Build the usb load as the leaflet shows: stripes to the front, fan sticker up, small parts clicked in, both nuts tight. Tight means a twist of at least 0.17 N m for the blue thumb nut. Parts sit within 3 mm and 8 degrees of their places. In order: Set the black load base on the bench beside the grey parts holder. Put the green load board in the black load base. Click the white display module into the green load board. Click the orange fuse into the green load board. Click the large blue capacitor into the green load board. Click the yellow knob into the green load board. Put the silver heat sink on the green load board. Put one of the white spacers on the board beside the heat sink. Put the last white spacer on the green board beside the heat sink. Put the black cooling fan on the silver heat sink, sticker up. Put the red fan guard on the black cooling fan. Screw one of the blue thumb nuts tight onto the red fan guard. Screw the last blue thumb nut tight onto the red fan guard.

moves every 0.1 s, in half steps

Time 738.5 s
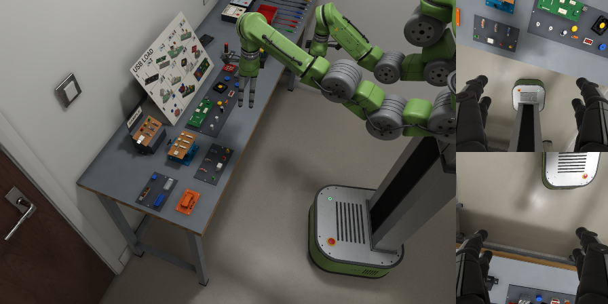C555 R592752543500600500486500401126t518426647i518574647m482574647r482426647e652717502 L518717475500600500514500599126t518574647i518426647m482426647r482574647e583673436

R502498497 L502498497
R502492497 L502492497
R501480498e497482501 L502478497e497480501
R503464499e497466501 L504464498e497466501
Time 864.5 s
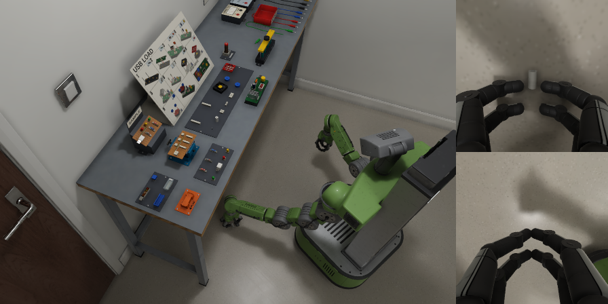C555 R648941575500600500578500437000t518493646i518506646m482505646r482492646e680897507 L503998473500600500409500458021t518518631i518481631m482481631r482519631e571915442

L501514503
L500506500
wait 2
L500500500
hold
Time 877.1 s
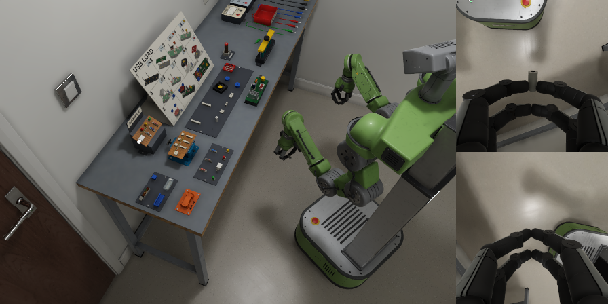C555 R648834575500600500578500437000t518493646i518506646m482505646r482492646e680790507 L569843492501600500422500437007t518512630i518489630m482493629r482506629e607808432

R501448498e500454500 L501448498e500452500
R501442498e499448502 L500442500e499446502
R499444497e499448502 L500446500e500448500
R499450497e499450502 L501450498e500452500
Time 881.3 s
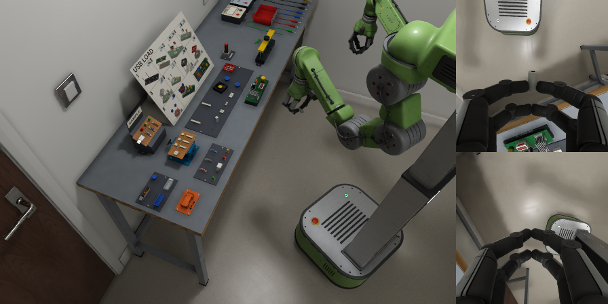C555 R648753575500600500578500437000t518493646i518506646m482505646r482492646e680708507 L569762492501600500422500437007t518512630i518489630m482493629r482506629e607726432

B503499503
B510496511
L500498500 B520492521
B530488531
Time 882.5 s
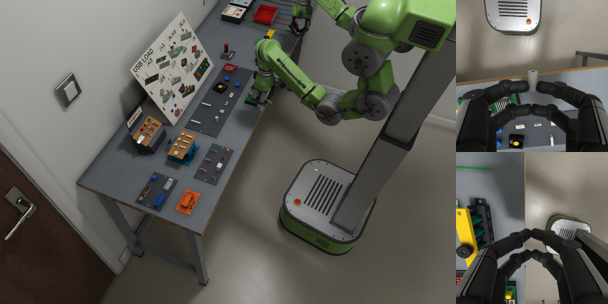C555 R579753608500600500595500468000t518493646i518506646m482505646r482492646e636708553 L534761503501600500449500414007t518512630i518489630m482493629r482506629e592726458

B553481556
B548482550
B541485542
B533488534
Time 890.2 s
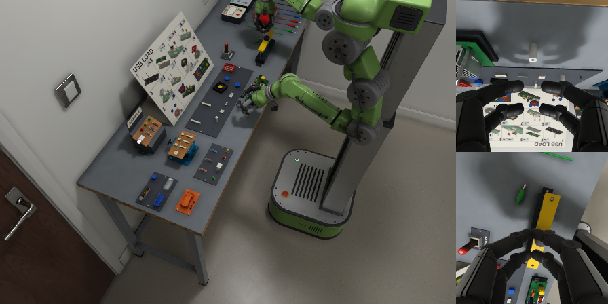C555 R543753614500600500599500485000t518493646i518506646m482506646r482493646e604708572 L514769507430566528463500407022t518519631i518481631m482481630r482519631e619733443

L495492501485500463500
L494490503485500463500
L494490503486500464500
L493492500485500466500
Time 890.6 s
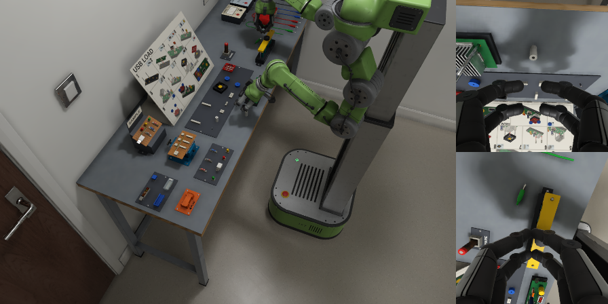C555 R543753614500600500599500485000t518493646i518506646m482506646r482492646e604708572 L513768508451585520462500407022t518519631i518481631m482481630r482519631e607737454

L493492500484500465500
L495492501485500463500
L495492501485498463500
L495494501486498464500
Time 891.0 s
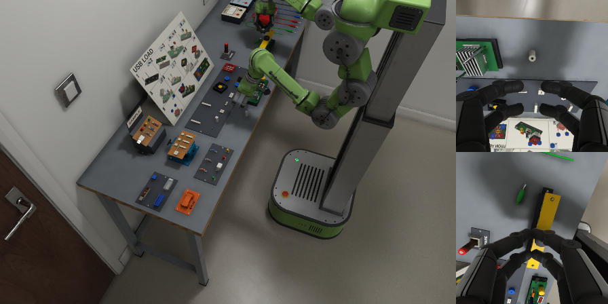C555 R543753614500600500599500485000t518493646i518506646m482506646r482492646e604708572 L512767508474596510462500407022t518519631i518481631m482481630r482519631e592737464

L494494503487500467500e427482541
L496494502488500470500
L498494503492500479500
hold
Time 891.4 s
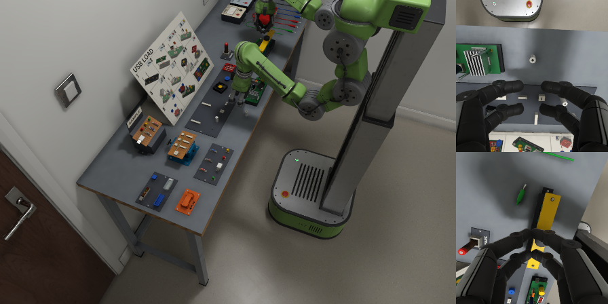C555 R542753614500600500599500485000t518493646i518506646m482506646r482492646e604708572 L511766508490599504462500407022t518519631i518481631m482481630r482519631e579733471

L503498499499500497500
hold
hold
Lt500502502i500498502m500498502r500502502
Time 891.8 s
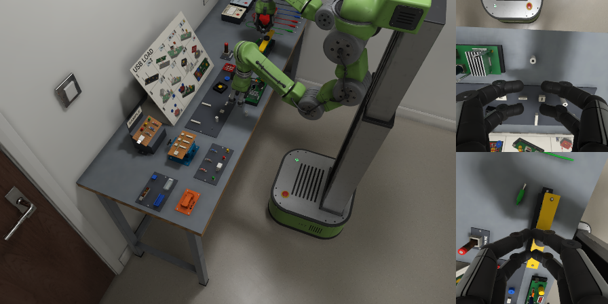C555 R543753614500600500599500485000t518493646i518506646m482506646r482492646e605707572 L512766508492600503462500407022t518519631i518481631m482481630r482519631e579733471

L501500498t500513511i500486511m500487511r500514511
Lt500531516i500466517m500467517r500534517
Lt500543513i500458514m500458514r500542514
Lt500537505i500463505m500463505r500537505
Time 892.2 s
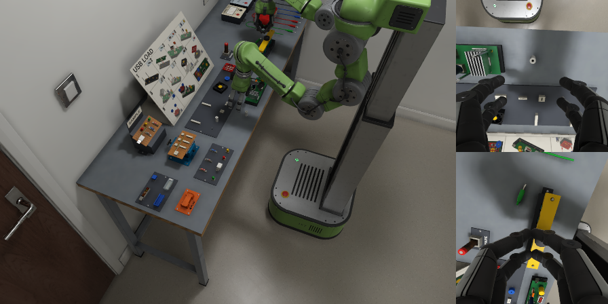C555 R543753614500600500599500485000t518493646i518506646m482506646r482492646e604707572 L511766508492600503462500407096t518556648i518444648m482445648r482556649e579733471

Lt500525499i500475499m500474499r500525499
hold
Lm500494499
hold
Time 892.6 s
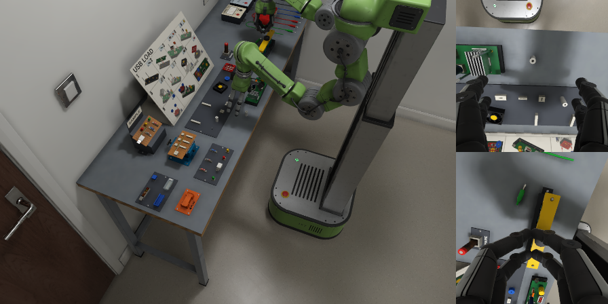C555 R543753614500600500599500485000t518493646i518506646m482506646r482492646e604707572 L511766508492600503462500407126t518573647i518426647m482426646r482574647e579733471

Lt500499500i500501500m500501500
L504500498502506504500t500489500i500506500m500506500r500494500
L508502498505514507500t500487500i500512500m500512500r500488500
L513504498508524510500t500489500i500511500m500512500r500489500
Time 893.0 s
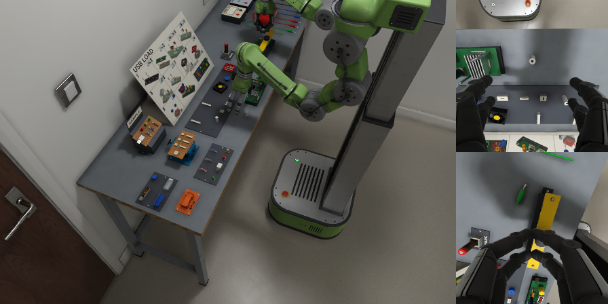C555 R542753614500600500599500485000t518493646i518506646m482506646r482492646e604707572 L512766508489599506456501410111t518562647i518435647m482435647r482565647e581734470

L515504497511530513500t500493500i500511500m500511500r500490500
L515504495511532516500t500495500i500511500m500511500r500489500
L516506496511532516500t500496500i500511500m500511500r500489500
L515506497512532514500t500495500i500511500m500511500r500489500
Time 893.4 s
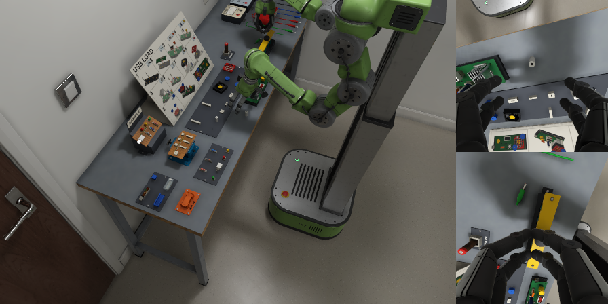C555 R543753614500600500599500485000t518493646i518506646m482506646r482492646e604707572 L515768508481597517437502422091t518555647i518448647m482449647r482552647e589737466

L515506497512532514500t500494500i500511500m500511500r500489500
L514504496511530513500t500493500i500511500m500511500r500489500
L514502496509526512500t500492500i500511500m500512500r500489500
L508502498506518510500t500491500i500512500m500512500r500489500
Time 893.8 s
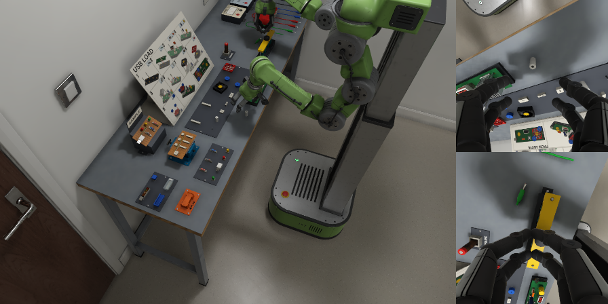C555 R543753614500600500599500485000t518493646i518506646m482506646r482492646e604707572 L517768508478593528423501437069t518546647i518461647m482462647r482539647e597738462

Lt500491500i500512500m500512500r500488500
L503500499502502501500t500492500i500512500m500512500r500488500
Lt500489500i500513500m500512500r500487500
Lt500488500i500507500m500507500r500488500
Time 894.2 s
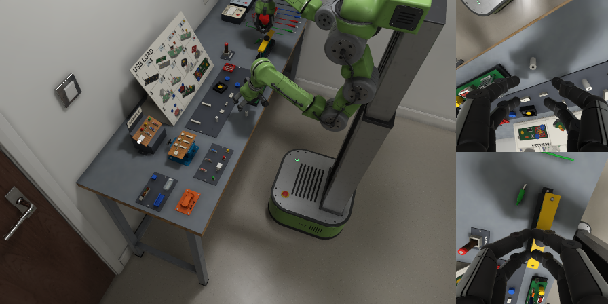C555 R542753614500600500599500485000t518493646i518506646m482506646r482492646e604707572 L517769508477593530421500438042t518534647i518476647m482476647r482525647e598738462

Lt500488500i500506500m500506500r500494500
Lt500487500i500504500m500504500r500496500
Lt500497499i500507498m500506498r500494498
Lt500495498i500511497m500510497r500490497
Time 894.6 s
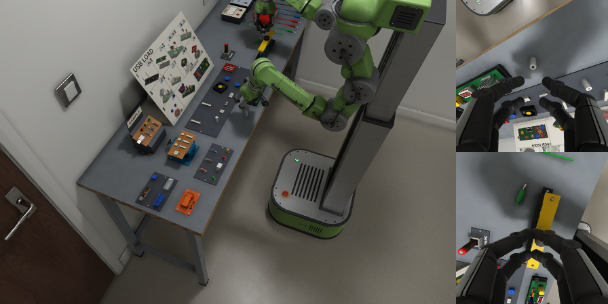C555 R543753614500600500599500485000t518493646i518506646m482506646r482492646e604707572 L517769508477593529421500438025t518523646i518482646m482482646r482518646e598738462

L504500498t500499500i500501500m500501500r500499500
Lt500494499i500503499m500503499r500497499
L501500498t500500501i500495502m500495502r500505502
Lt500499501i500496501r500504501
